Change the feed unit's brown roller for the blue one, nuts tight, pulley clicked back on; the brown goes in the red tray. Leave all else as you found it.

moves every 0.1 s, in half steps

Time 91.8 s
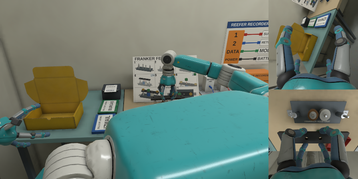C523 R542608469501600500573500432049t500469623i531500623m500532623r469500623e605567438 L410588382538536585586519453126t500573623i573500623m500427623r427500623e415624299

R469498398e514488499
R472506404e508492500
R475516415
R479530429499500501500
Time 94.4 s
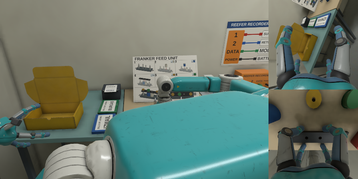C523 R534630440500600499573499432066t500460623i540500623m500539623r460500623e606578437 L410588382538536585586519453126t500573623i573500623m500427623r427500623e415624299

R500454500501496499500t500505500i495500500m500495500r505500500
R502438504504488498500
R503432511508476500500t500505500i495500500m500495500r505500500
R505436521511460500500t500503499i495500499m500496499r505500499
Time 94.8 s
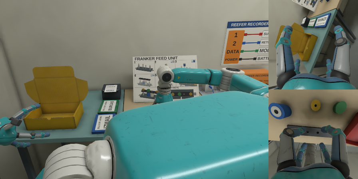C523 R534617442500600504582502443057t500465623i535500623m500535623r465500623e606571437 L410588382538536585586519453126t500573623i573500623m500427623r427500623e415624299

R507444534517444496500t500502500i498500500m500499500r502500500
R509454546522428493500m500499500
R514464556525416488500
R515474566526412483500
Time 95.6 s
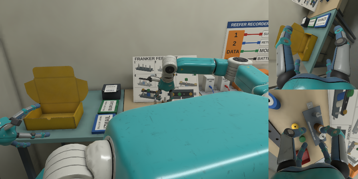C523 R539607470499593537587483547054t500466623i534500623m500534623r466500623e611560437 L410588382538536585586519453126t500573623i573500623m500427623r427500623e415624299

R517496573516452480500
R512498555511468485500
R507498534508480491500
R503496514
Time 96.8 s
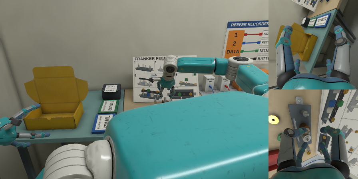C523 R542607484498589545568468566054t500466623i534500623m500534623r466500623e612559437 L410588382538536585586519453126t500573623i573500623m500427623r427500623e415624299

R501522496
R501546496
R503562497
R501564499
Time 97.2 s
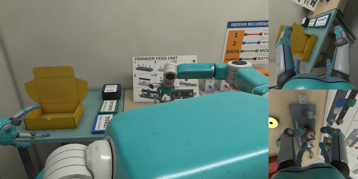C523 R542618483498589545568468566054t500466623i534500623m500534623r466500623e612563437 L410588382538536585586519453126t500573623i573500623m500427623r427500623e415624299

R501552499
R500532500
R501514499
hold
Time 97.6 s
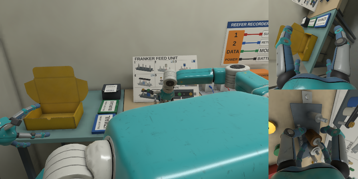C523 R542625483498589545568468566054t500466623i534500623m500534623r466500623e612568437 L410588382538536585586519453126t500573623i573500623m500427623r427500623e415624299

hold
Rt500505500i496500500m500496500r504500500
Rt500512500i488500500m500489500r512500500
Rt500512500i488500500m500489500r512500500
Rt500511500i488500500m500488500r512500500
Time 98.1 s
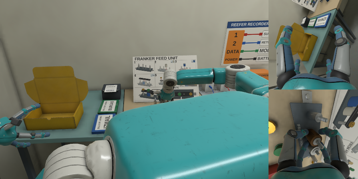C523 R542625483498589545568468566037t500476623i526500623m500527623r474500623e612568437 L410588382538536585586519453126t500573623i573500623m500427623r427500623e415624299

Ri494500500m500495500r506500500
Rt500502499i498500499m500499499r502500499
Rt500506497i492500496m500492496r508500496
R500498500t500510495i485500493m500485493r514500493
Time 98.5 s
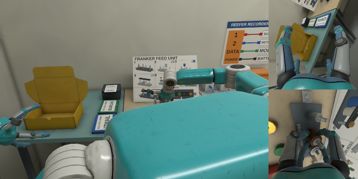C523 R542625483498589545568468566034t500478624i524500624m500525624r477500624e612568437 L410588382538536585586519453126t500573623i573500623m500427623r427500623e415624299

Rt500513494i481500491m500481492r517500492
Ri482500492m500482493
Rm500483493
hold
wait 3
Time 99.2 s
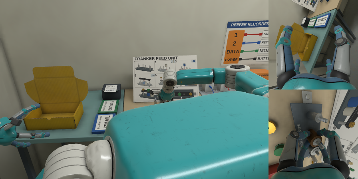C523 R542625483498589545568468566030t500480623i522500623m500524623r479500623e612568437 L410588382538536585586519453126t500573623i573500623m500427623r427500623e415624299

R501496501
hold
hold
R500476500
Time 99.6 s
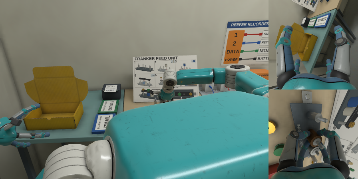C523 R542624483498589545568468566030t500480623i522500623m500524623r479500623e612568437 L410588382538536585586519453126t500573623i573500623m500427623r427500623e415624299

R500456500
R500448500
R501450499
R501450499
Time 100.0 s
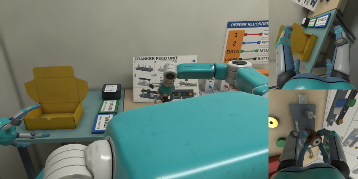C523 R542615483498589545568468566030t500480623i522500623m500524623r479500623e612563437 L410588382538536585586519453126t500573623i573500623m500427623r427500623e415624299

R501448499
R503452497
R508456491
R527468471500502500500
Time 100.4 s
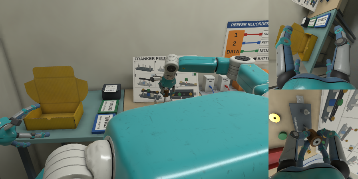C523 R544605482498589545568468566030t500480623i522500623m500524623r479500623e613558437 L410588382538536585586519453126t500573623i573500623m500427623r427500623e415624299

R546478447
R562488429500504500500
R570492423500506500500
R573498421499508499500
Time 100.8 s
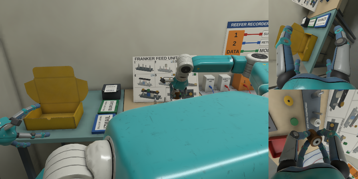C523 R555603469499589546570468564030t500480623i522500623m500524623r479500623e627555433 L410588382538536585586519453126t500573623i573500623m500427623r427500623e415624299

R573502421497510500500
R566510425499510501500
R561520434500508500500
R549532447499506499500
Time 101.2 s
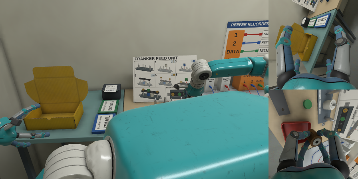C523 R570606453502589545574468559030t500480623i522500623m500524623r479500623e641554426 L410588382538536585586519453126t500573623i573500623m500427623r427500623e415624299

R538540459499506499500
R523544475
R511538488499502499500
R504522496
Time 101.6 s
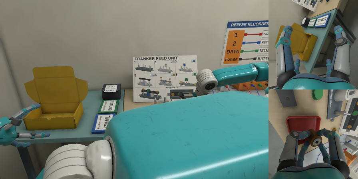C523 R576615447504589544576468557030t500480623i522500623m500524623r479500623e646558424 L410588382538536585586519453126t500573623i573500623m500427623r427500623e415624299

Ri482501492m501483493r515501494
Ri482501492m501483493r515501494
Ri482501493m501483493r515501494
R500500500i483501492m501483493r515501493
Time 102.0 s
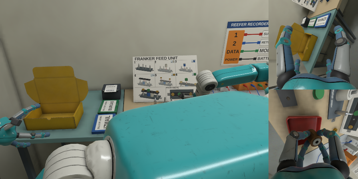C523 R576616447504589544576468557030t500480623i522500623m500524623r479500623e646559424 L410588382538536585586519453126t500573623i573500623m500427623r427500623e415624299

R500516497i483501492m501483493r515501493
R500532497i483501492m501483493r515501493
R501538499i483501492m502483493r515501493e494516503
R500536500i483501492m502483493r515501493
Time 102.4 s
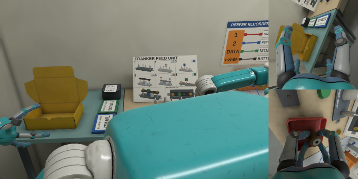C523 R576623447504590544576468557030t500480623i522500623m500524623r479500623e645562425 L410588382538536585586519453126t500573623i573500623m500427623r427500623e415624299

R500526500i483501492m502483493r515501493
R501516499i483501492m502483493r515501493
R501506499i483501492m502483493r515501493
Ri482501492m502482493r515501494
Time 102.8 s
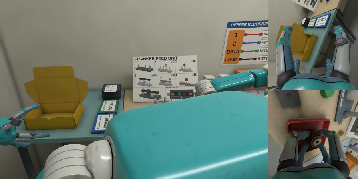C523 R576626447504589545576468557030t500480623i523500623m500524623r480500622e645564425 L410588382538536585586519453126t500573623i573500623m500427623r427500623e415624299

R501502499500500500500i482501492m502482492r514501494
Ri482501492m502482492r514501494
Rt500508497i486501495m501486495r511501496
R501500499t500503499i495500499m501495499r504500499
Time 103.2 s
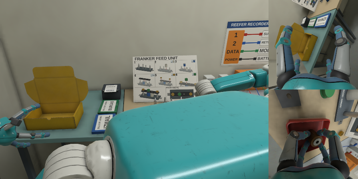C523 R576626447504589545576468557031t500480623i523500623m500524623r479500623e645564425 L410588382538536585586519453126t500573623i573500623m500427623r427500623e415624299

R501498499t500499500i501500500m500501500r499500500
Rt500498500i502500500m500502500r498500500
Rt500497500i503500500m500503500r497500500
Rt500496500i504500500m500504500r496500500
Rt500489500i509500499m500509500r489500500
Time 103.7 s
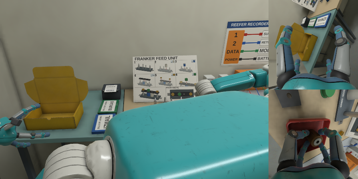C523 R576626447504589545576468557039t500476623i527500624m500528623r475500623e645564425 L410588382538536585586519453126t500573623i573500623m500427623r427500623e415624299

Ri507500499m500506499
Rm500504500
Rt500497500
R501490499
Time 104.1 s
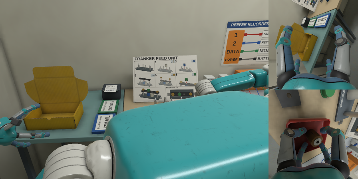C523 R576626447504589545576468557053t500467623i533500623m500534623r467500623e645564425 L410588382538536585586519453126t500573623i573500623m500427623r427500623e415624299

R500472497
R499452499
R499440499
R492444500
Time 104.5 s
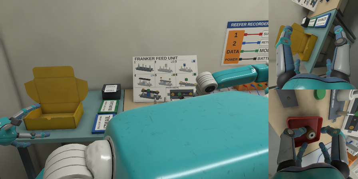C523 R576616447504589545576468557054t500467623i533500623m500534623r466500623e646559424 L410588382538536585586519453126t500573623i573500623m500427623r427500623e415624299

R470460503500498500500
R444476505500496500500
R418486509500492500500
R404492510500488500500
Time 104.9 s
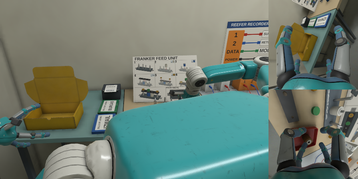C523 R562611449502589545573468561054t500467623i533500623m500534623r466500623e635558430 L410588382538536585586519453126t500573623i573500623m500427623r427500623e415624299

R398494510500484500500
R397496511500480500500
R397496511500476500500e419500520
R397498511500476500500
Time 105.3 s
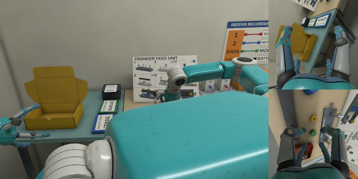C523 R539611451495590544562468571054t500467623i533500623m500534623r466500623e616560436 L410588382538536585586519453126t500573623i573500623m500427623r427500623e415624299

R398500510500478500500
R400502511501480501500
R406502511501484501500
R417506508501486501500
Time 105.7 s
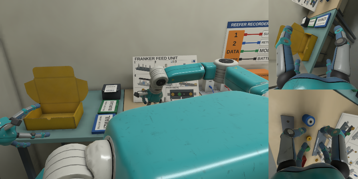C523 R520612454490590543553468578054t500467623i533500623m500534623r466500623e597561438 L410588382538536585586519453126t500573623i573500623m500427623r427500623e415624299

R441510505
R463510504501496501500
hold
hold
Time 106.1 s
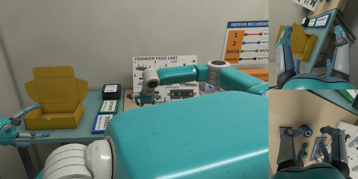C523 R511614455488589543550468580054t500467623i533500623m500534623r466500623e589563437 L410588382538536585586519453126t500573623i573500623m500427623r427500623e415624299

hold
hold
R501514496
R504532496
